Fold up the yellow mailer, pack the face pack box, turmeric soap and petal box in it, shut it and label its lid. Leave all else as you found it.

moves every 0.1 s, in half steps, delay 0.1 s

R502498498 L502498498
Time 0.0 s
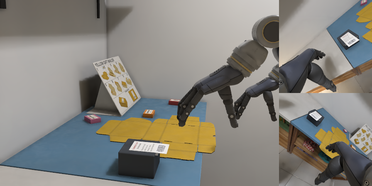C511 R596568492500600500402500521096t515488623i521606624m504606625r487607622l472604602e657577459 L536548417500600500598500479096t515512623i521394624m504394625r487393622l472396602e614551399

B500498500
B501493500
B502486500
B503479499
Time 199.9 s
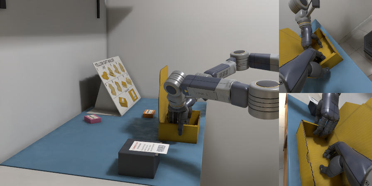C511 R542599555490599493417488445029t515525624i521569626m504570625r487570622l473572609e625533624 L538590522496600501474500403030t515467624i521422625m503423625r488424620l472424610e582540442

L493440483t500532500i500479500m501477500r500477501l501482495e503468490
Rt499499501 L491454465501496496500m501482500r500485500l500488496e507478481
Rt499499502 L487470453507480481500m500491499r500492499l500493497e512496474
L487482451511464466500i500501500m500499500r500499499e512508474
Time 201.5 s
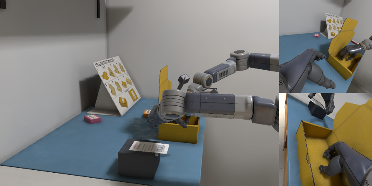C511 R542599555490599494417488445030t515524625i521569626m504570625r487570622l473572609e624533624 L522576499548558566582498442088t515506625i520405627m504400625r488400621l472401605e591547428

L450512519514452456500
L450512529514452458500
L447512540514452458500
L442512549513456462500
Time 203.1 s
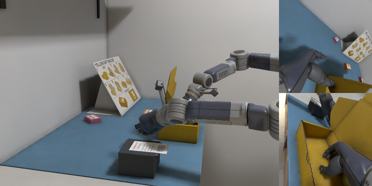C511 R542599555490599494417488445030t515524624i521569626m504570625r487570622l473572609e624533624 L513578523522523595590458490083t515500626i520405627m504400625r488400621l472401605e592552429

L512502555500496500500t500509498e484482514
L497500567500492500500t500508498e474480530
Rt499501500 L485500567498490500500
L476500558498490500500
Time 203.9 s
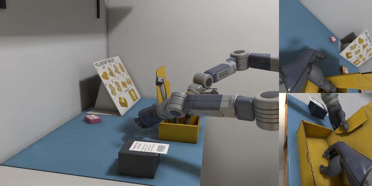C511 R542599555490599494417488445029t515525624i521569626m504570625r487570622l473572609e625533624 L507578542515524596591458497094t514512623i520405627m504400625r488400621l472401605e583548443

L475504508t502493502
L490502503t502492502
L525500488t502491502
Rt500496502 L552498470t502491502e523484436
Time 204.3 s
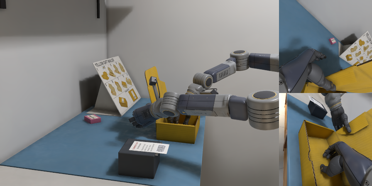C511 R542599555489599493417488445027t514527624i521569626m504570625r487570622l473572609e625533624 L505578543514523596591458497092t515509624i520405627m504400625r488400621l472401605e583549443

Rt500495502 L559498447500502500500t501493502e535488422
L553498430500506500500e542500425
Rt501494502 L538496424500508500500t500498500e542508437
L525496434500508498500t499502499
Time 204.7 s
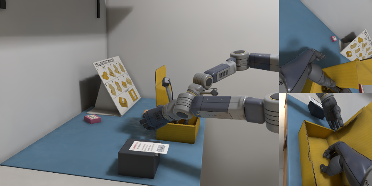C511 R542599555489599493417487445027t514527624i521569626m504570625r487570622l473572609e625533624 L517578531516524596591458495084t517501626i520405627m504400625r488400621l472401605e592547427

Rt501493501 L513496464t499504499
Rt501493501 L503498490500502500500t499504499
Rt501492501
hold
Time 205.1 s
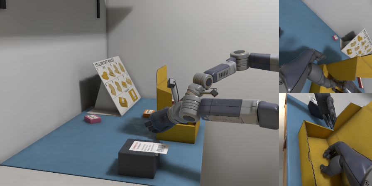C511 R542599555489599493417487445027t514526624i521569626m504570625r487570622l473572609e624533624 L519577524519524595590458493087t516505625i520405627m504400625r488400621l472401605e594548424

Rt501492502
hold
Rt502491502 L502500500
hold
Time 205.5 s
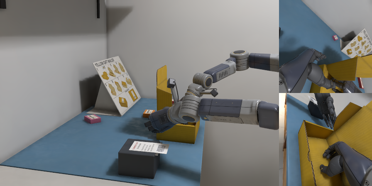C511 R541599555489599493418487445028t515526624i521569626m504570625r487570622l473572609e624533624 L519577524519524595590458492088t515505624i520405627m504400625r488400621l472401605e595548424

hold
hold
L500500502e501514504
Rt502490501 Le505534507
Le510548511
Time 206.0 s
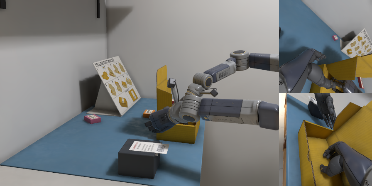C511 R541599555489599493418487445028t515526624i521569626m504570625r487570622l473572609e624533624 L519577524519524595590458492088t515505624i520405627m504400625r488400621l472401605e595552424

Rt502490502 Le510550515
Rt502490502 Le510550517
Le509550521
Rt502490502 Le510552527
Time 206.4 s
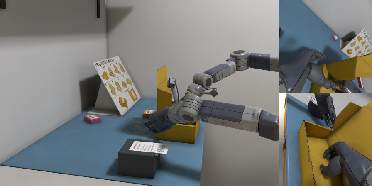C511 R541599555489599493418487445028t515526624i521569626m504570625r487570622l473572609e625533624 L519577524519524595590458493088t515505624i520405627m504400625r488400621l472401605e598563428

Le510550531
Le509548533
Le509544535
Le508542539
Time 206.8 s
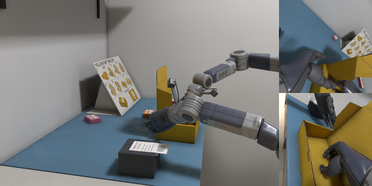C511 R541599555489599493418487445028t515526624i521569626m504570625r487570622l473572609e625533624 L519577524519524595590458493088t515505624i520405627m504400625r488400621l472401605e600573435

Rt502489502 Le508540541
Le506536544
Le507532546
Le505528546
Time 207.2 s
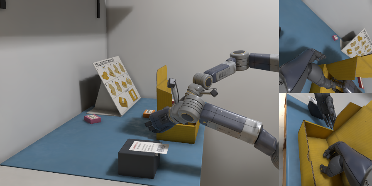C511 R541599555489599493418487445028t515525624i521569626m504570625r487570622l473572609e624533624 L519577524519524595590458493088t515505624i520405627m504400625r488400621l472401605e602582444

Le505524548
Rt502488502i500502499m500501500r500501500l500502500 Lt500499500i501493498m500501500r500501500l500501500e505522548
R506526501t502478501i500510499m500510500r500510500l500508500 L516498488500502500500t500490500i501500498m500510500r500510500l500507503e515524534
R506524501t503466500i500518500m500517501r500513501l500518500 L542494466t500488500i500504498m500512500r500512500l500508503e529528508
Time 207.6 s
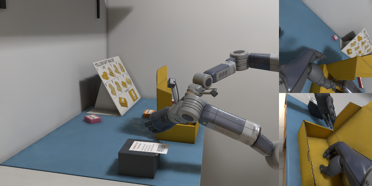C511 R541599555489599493418487445029t515525624i521570625m504570625r487571622l473573609e624533624 L520577524519524595590458492088t516504624i521403627m504401625r488400621l472402605e604587454

R504510499t503454496i500524501m500522501r500521500l500519498 L559488457495506505500t499488500i500507499m500512500r500512500l500507503
R506494501t504450493i500518500m500520500r500519500l500516496e500490500 L566484464486514512500t499489500i500509499m500512500r500512500l500512502e517510490
R509468505t503457488i500512499m500513499r500516499e505476505 L558480480473520524500t500488500i500512500m500512500r500512500l500515501e505498479
R507428507498500502500t500486494e509466509 L543480492460524534500t500489500i500512500m500512500r500512500l500512500
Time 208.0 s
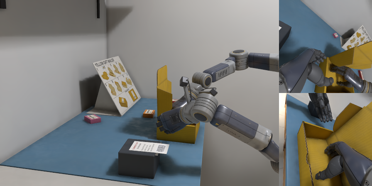C511 R541598554490599494418488445096t519481621i521595626m504595626r487594622l472595607e625530624 L532575515524532592592463489059t515489625i521412625m504418625r488417622l473415610e610591451

R513414520502488498500t497511504e519478518 L532482499455526539500t500491500i500512500m500511500r500511500l500510500
R516418538503470495500t496520508e521500521 L527484502455526541500t500492500i500512500m500505500r500505500l500505500e489482492
R520438556505454493500t497518506e519518520 L523488503453526541500t500498500i500505500m500504500r500504500l500504500e475474483
R526464569507446493500e512530512 L521490505453524539500t500497500i500505500
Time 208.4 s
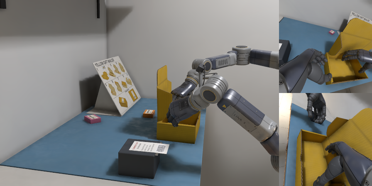C511 R544580561493600495427491433096t516488623i521599625m504599625r487600621l472597606e629528628 L539572514524568570597487480034t515478625i521428625m504429625r488429622l473427609e605585447

R529482577508442497500e512524510 L521490505455524539500t501494498i500503499m500503499
R534494582510442501500t500501500 L523490505455526541500t500499500i500501500m500501500
R538498585508456501500 L523490505455526541500t500500501i500501500
R538500585504476497500 L523492505455524541500t500502501i500500501m500499501
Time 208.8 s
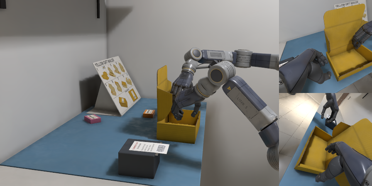C511 R550577578495600499460497408090t515494624i521599625m504599625r487600621l472597606e633533632 L542571514509592537593506463029t515475624i521431625m504431625r488430622l473428609e601580443

R533496572490502487500e523506517 L523494507457524538500
R524494553475528477500e525508517 L523494507459526538500
R516492540468542472500 L523496507461524536500
R513494533465548471500 L521496507464522533500e490478489
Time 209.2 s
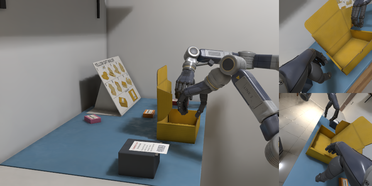C511 R557576592506599486453491412090t515494624i521599625m504599625r487600621l472597606e640535636 L546570514483598506580517442030t515476625i521431626m504431626r488430622l473428609e598576442

R512496531465548471500 L520498511468526529500
R510496531465548471500 L518498514473528522500
R507500531465546471500 L511500535483528510500
R501502534466544473500 L497502561497526494500
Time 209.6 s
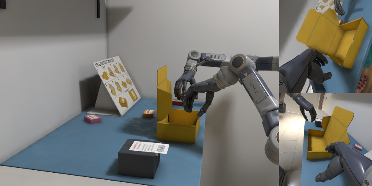C511 R559575598517588456422485440090t515494624i521599625m504599625r487600621l472597606e647541639 L549570517463592489563516424030t515476625i521431626m504431626r488430622l473428609e595571441

R489504538468546472500e519514505 L480508584509522480500
R480508541467546470500 L468510602518516473500
R473508538465546471500 L466522602520516471500
R466508533466548473500 L468536589518518473500
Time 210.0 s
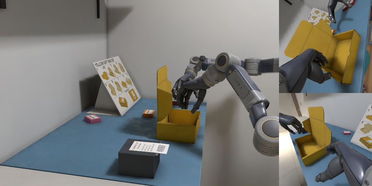C511 R556575606514569429404494474090t515494624i521599625m504599625r487600621l472597606e650545640 L544572537477597501552513416030t515476625i521431626m504431626r488430622l473428609e588568454

R461506526466548473500 L477550566515516478500
R458508516466546473500e493510495 L486564542512516484500e505516523
R452508507466546473500 L491570520509512491500
R447510499467548470500 L497570505
